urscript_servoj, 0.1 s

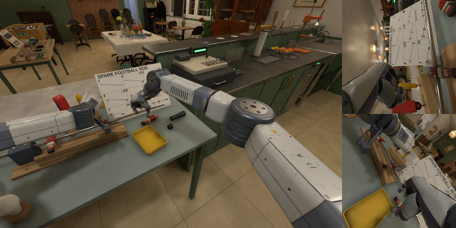R joints 88 -6 -86 44 93 -55 -21, 670 158 177, 9 -3 -100, 38 92 0, 30, tips 15 16 124, 15 77 125, 7 44 74, -10 41 66, -21 39 59. L joints 88 59 -102 100 8 -61 43, 686 413 192, 43 70 -57, -90 33 -28, 9, tips 17 -30 107, 18 -65 108, 6 -43 74, -10 -40 66, -22 -39 60. Torso joints 721. Base. Head 2 38. Camera 136 3 596, 79 3 -62, 4 -100 0
servoj([1.5427, -0.1050, -1.5002, 0.7705, 1.6315, -0.9608, -0.3737]) # right
rq_move(177) # right
set_thumb([0.015, 0.016, 0.124]) # right
set_index([0.015, 0.077, 0.125]) # right
set_middle([0.007, 0.044, 0.074]) # right
set_ring([-0.010, 0.041, 0.066]) # right
set_little([-0.021, 0.039, 0.059]) # right
servoj([1.5391, 1.0383, -1.7873, 1.7431, 0.1394, -1.0628, 0.7490]) # left
rq_move(231) # left
set_thumb([0.017, -0.030, 0.107]) # left
set_index([0.018, -0.065, 0.108]) # left
set_middle([0.006, -0.043, 0.074]) # left
set_ring([-0.010, -0.040, 0.066]) # left
set_little([-0.022, -0.039, 0.060]) # left
set_torso([0.721])
set_base([0.000, 0.000, 0.0000])
set_head([0.0353, 0.6647])

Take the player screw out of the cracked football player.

rq_move(176) # right
set_little([-0.021, 0.039, 0.060]) # right
servoj([1.5172, 1.0499, -1.8269, 1.7402, 0.0286, -0.9515, 0.6815]) # left
rq_move(233) # left
set_thumb([0.017, -0.029, 0.107]) # left
set_index([0.018, -0.063, 0.108]) # left
set_middle([0.007, -0.043, 0.074]) # left
set_ring([-0.010, -0.040, 0.065]) # left
set_little([-0.021, -0.039, 0.060]) # left
set_base([0.000, 0.000, 0.0002])
